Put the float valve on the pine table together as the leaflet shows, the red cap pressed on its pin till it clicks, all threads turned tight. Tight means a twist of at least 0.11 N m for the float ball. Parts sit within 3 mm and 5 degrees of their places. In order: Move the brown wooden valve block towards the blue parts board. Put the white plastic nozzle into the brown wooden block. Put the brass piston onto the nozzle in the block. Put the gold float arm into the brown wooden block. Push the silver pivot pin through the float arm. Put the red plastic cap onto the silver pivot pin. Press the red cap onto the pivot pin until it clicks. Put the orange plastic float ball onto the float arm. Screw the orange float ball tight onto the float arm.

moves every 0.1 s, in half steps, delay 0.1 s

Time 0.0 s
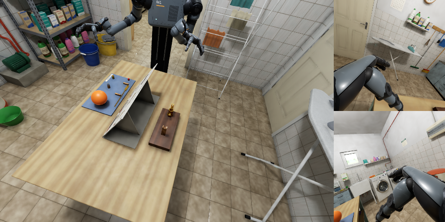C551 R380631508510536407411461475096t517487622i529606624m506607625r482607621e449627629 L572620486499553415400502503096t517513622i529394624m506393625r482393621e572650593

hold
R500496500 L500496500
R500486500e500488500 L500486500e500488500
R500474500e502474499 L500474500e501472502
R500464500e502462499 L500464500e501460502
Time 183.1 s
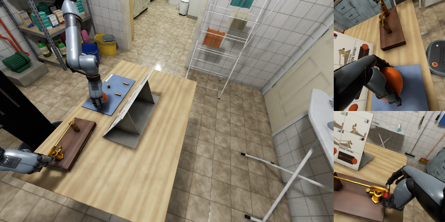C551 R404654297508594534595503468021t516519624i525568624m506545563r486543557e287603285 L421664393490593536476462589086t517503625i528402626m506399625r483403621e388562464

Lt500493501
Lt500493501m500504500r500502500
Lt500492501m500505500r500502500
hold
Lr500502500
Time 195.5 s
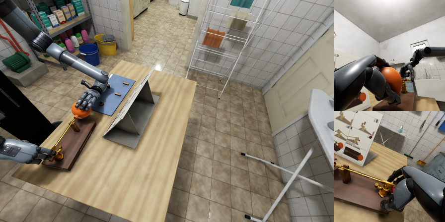C551 R398654303507596525595501470032t517513624i527579625m506544575r487540567e282605289 L411654363474534410477589540082t516501624i528405626m506400624r483405621e353609432

L496508501484502392500i503504500m499506500r498501500
L499508498482502390500i503503500m499506500r498501500
L500510500482502390500i503503501m499506501r498501500
L502508499482500393500i503503501m499506501r498501500e510498500
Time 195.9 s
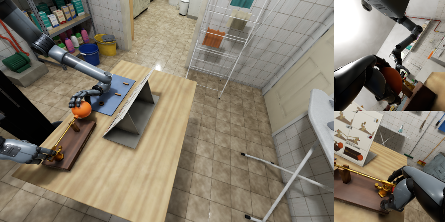C551 R398654303507596525595501470032t517513624i527579625m506544575r487540567e282605289 L411656363502531405552581528082t516501624i528405625m506400624r483405621e356609428

L502506499486500413500i503503501m499506500r498501500
Ri500499500 L502504499489502439500t500492501i502503500m499505500r499501500
L502502499496502470500t500497500i501501500m500502500
L502500499500500497500t500501500i500499500m500499500r500499500
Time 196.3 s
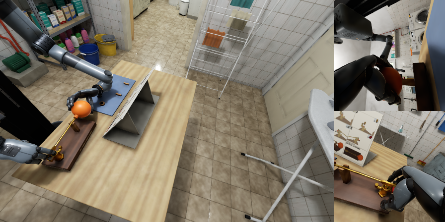C551 R398654303507596525595501470032t517513624i527580625m506544575r487540567e282605289 L412657363514520403584550522083t516502624i528405625m506400625r483405621e357609429

L500498500503500529500t500501500i500498500m500498500r500498500
L498494501507500556500t500502500i500498500m500498500r500497500
Ri500499500 L498492501513500579500t500502500i500497500m500497500r500497500
L497490500516500598500t500506499i500496500m500494500r499493500
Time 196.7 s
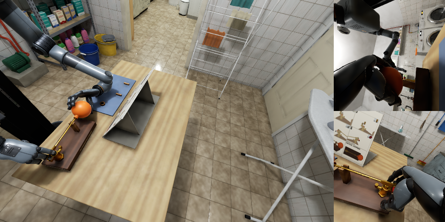C551 R398654303507596525595501469032t517513624i526579625m506544575r487540567e282605289 L411656363505529405560576527088t516505624i528402625m506398625r483402621e357609429

L500490500518500607500t500507498i501493499r499493500
L501492502518500607500i501494498r499493500e487498516
L503492500518500607500t501504499r500496500e482498522
L504492499518500607500
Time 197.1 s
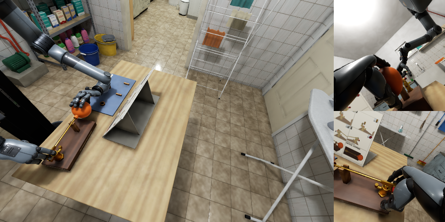C551 R398654303507596525595501470032t517513624i526579625m506544575r487540567e282605289 L411654363477536410488591539096t516512622i529397625m506393625r482394621e354609431

L506494501518500607500r500499500
L507494499517498605500i500495498
L509496498518498607500
L507500499518498607500i501494498e487484544
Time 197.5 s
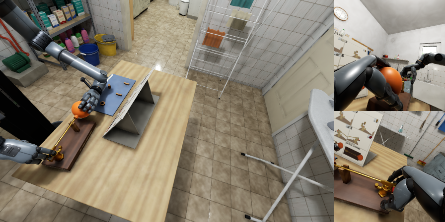C551 R398654303507596525595501470032t517513624i526579625m506544575r487540567e282605289 L412653363454520413428548549096t517513622i529398625m506393625r482393621e349607437

L507502502516494608500
L507502505518488607500i500497499
Ri500499500 L505502509522480606500
L505502512527474605500e504440593
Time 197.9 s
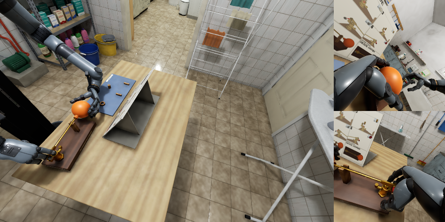C551 R398654303507596525595501470032t517513624i526579625m506544575r487540567e282605289 L413652364457495410414473543096t517513622i529393623m506393625r482393621e346601450

L503504510529478605500e549420594
L504506505527488605500e592412574
L507506502522494606500
L508508501521496607500
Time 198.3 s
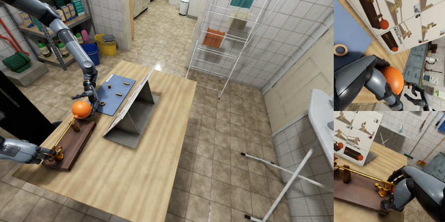C551 R398654303507596525595501469032t517513624i526579625m506544575r487540567e282605289 L415653365475486404459412524096t517513622i529393623m506393625r482393621e363584466

R500500500 L504508499518500607500
L500508497512500606500
L496510493502496610500
L495510488495490610500
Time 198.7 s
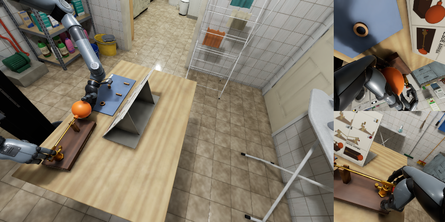C551 R398654303507596525595501469032t517513624i526579625m506544575r487540567e282605289 L415655365491480402537408515096t517513622i529393623m506393625r482393621e378580461

L491506486495488610500e506544454
L488504489501488605500t500498501i500503501m500503500r500503500e487548462
L489502493507494585500t500492502i499508502m500509500r501508500e483538473
L493500498508498560500t500497501i500504501m500501500r501506500e488526482
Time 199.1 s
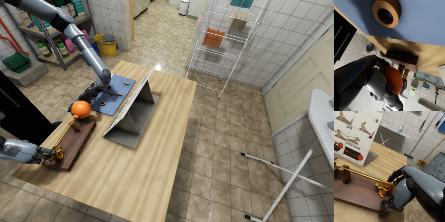C551 R398654303507596525595501469032t517513624i526579625m506544575r487540567e282605289 L414657363515484402588458520096t517511623i529397624m506396625r482396621e377589453

L497500500505500532500t500492502i500504501m500503500r501506500
L498500501500500510500t500501500i500504500r500502500
Lm500500499r500504500
L500500500t499501500i500501500m500501500
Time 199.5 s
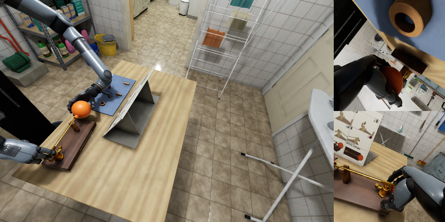C551 R398654303507596525595501470032t517513624i526579625m506544575r487540567e282605289 L414657363517489402594471520091t517508623i528403625m506398624r483402621e376590452

L502500499499500496500t500494501m500501500
L504500499496500473500t500487502i500503501m500504501
L507500499491500445500t500485502i500506501m500505500
L507500499487500418500i500507501r500501500
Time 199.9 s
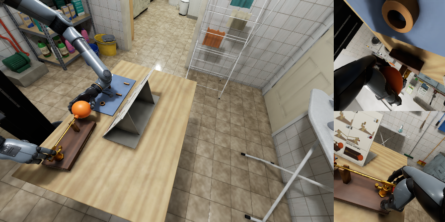C551 R398654303507596525595501470032t517513624i526579625m506544575r487540567e282605289 L415657363514482403585452521084t517501625i528402625m506399625r483404621e375590453

Ri500499500 L507498499484500402500i500507501m500506500r500502500
Ri500499500 L507496499483500395500
Ri500499500 L506494498482500393500t501490501
Ri500499500 L504492499481500392500
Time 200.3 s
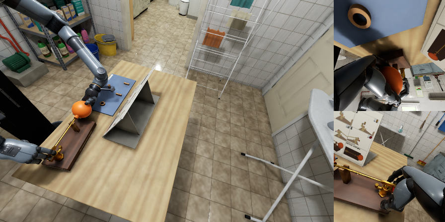C551 R398654303507596525595501470032t517513624i526579625m506544575r487540567e282605289 L415655362492466406529409530083t516501624i528404625m506400624r483405621e366593456

L503490500481500394500
L500490500481500394500
L498490501481498392500e448528478
L496490501481500392500
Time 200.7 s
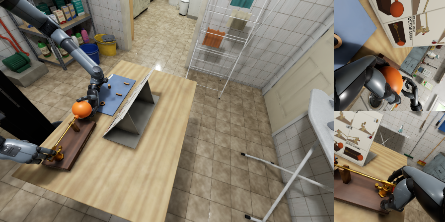C551 R398654303507596525595501470032t517513624i526579625m506544575r487540567e282605289 L415653363464471411456421543083t517501624i528403625m506400624r483405621e354599453

L496490501481500394500
L493492501479500393500
L491492502481500392500
L491494502482502393500
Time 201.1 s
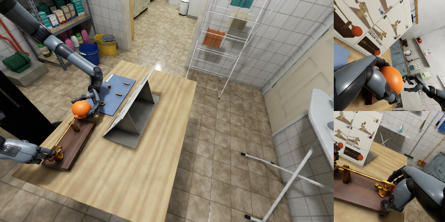C551 R398654303507596525595501470032t517513624i526579625m506544575r487540567e282605289 L413652363450496414415484550083t517501624i528404625m506400624r483405621e346605443

L490498503482502393500e504518455
L488498502481502392500e515516459
L491500502481502392500e522512461
L491502502481502392500e528510464
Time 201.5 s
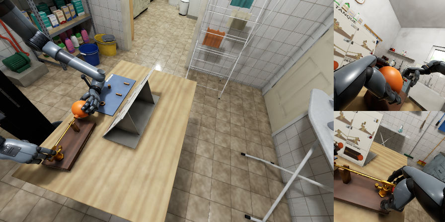C551 R398654303507596525595501470032t517513624i526579625m506544575r487540567e282605289 L412653363457523413433556548083t517501624i528404625m506400624r483405621e348609433

L491504502481502392500e531506472
L493506501482502393500e531502477
L493508501484500392500
L496510501484500392500
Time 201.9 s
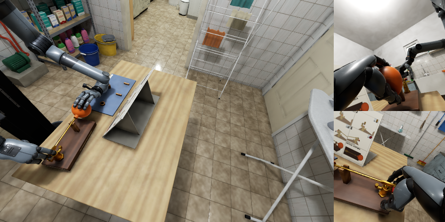C551 R398654303507596525595501469032t517513624i526579625m506544575r487540567e282605289 L411655363482536408498593537083t517501624i528404625m506400624r483405621e353610428

L497510500482502393500
L500508500482502393500
L502508499483500397500
L502506499487500418500
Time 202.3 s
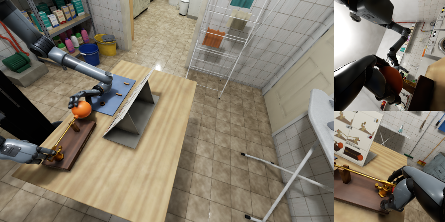C551 R398654303507596525595501470032t517513624i526579625m506544575r487540567e282605289 L412657363508526404567570525083t517501624i528404625m506400624r483405621e356610425

L500504500492500440500t500492501i500504501m500504501e501498507
L500502500495500468500t500497500i500501500m500501500
Ri500499499 L501502502499500496500t500501500i500499500m500499500r500499500
L500498500503500529500i500498500m500498500r500498500
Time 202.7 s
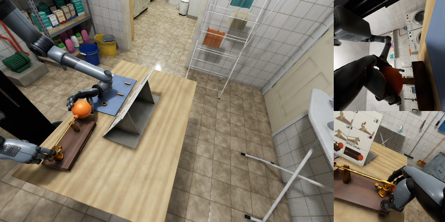C551 R398654303507596525595501470032t517513624i526579625m506544575r487540567e282605289 L412657363514520403583550523085t517502624i528403625m506399624r483405621e356609426

L498496501507500556500t500502500i500498500m500498500r500497500
L497492500512500581500t500502500i500498500m500497500r500497500
L498490501516500598500t500506499i500495499m500495500r499493500
L500490500517500605500t500507498i501494499m500495500r499493500
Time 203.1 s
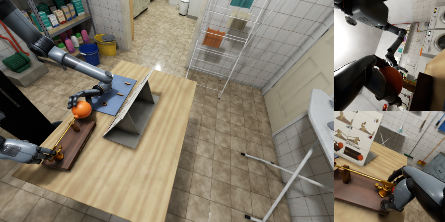C551 R398654303507596525595501470032t517513624i526579624m506544575r487540567e282605289 L411656363499533406543585530092t517506624i528400625m506396624r483401621e356610426

Ri500499501 L502490499518500607500t500506498i501495499m500497500r499493500
L503490500518500607500t500504499i500497499r500495500
L504492499517500605500e475500523
L506494498518500607500e476498527
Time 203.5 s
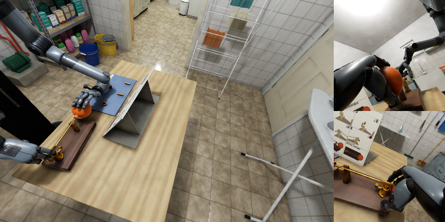C551 R398654303507596525595501470032t517513624i526579625m506544575r487540567e282605289 L411654363470534411470586542096t517512622i529394624m506393625r482393621e352610429

L507496499518500607500
L508496501518498607500
L507498499518498607500
Ri500501500 L508500501518494607500e478484546
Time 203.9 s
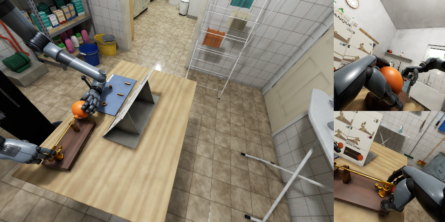C551 R398654303507596525595501470032t517513624i526579625m506544575r487540567e282605289 L412653363451513414419531551096t517512622i529394623m506393625r482393621e347608436

L508502504518488607500
L505504509521480604500
L503504513527474605500e480454586
Ri500499500 L503502510527478602500e518440594
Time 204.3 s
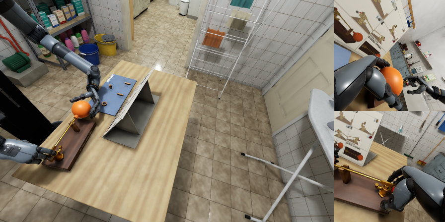C551 R398654303507596525595501470032t517513624i527580625m506544575r487540567e282605289 L414653365462492408419455537096t517512622i529394623m506393625r482393621e342601450

L505502506527486602500e559434584
L507506502524494605500e587436558
R502500499 L506508501519498606500
L504508499518500607500
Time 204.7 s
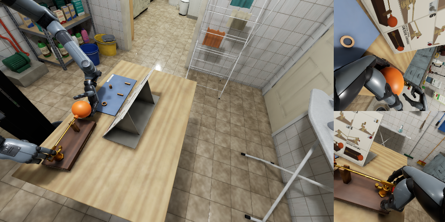C551 R398654303507596525595501469032t517513624i526579625m506544575r487540567e282605289 L415653365478485404475405521096t517512622i529394623m506393625r482393621e358588463

L502510496514500608500
L498510491504496608500
L493510488495490610500
L490508488496488612500
